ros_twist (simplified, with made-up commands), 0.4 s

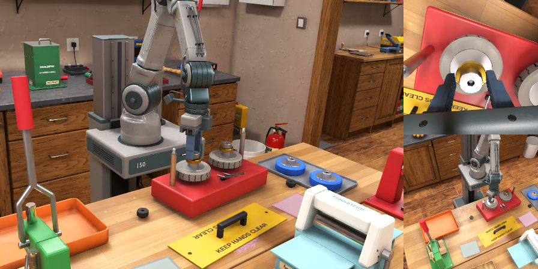R 439 -61 142, 0 0 -100, -49 87 0, 41. Base. Camera 1319 -788 599, -72 61 -33, 63 77 7

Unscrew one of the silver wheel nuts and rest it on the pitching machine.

twist: {linear: {x: 0.000, y: 0.000, z: 0.000}, angular: {x: 0.01, y: 0.00, z: -0.67}}
gripper: {position: 0.041}
cmd_vel: {linear: {x: 0.000, y: 0.000}, angular: {z: 0.000}}
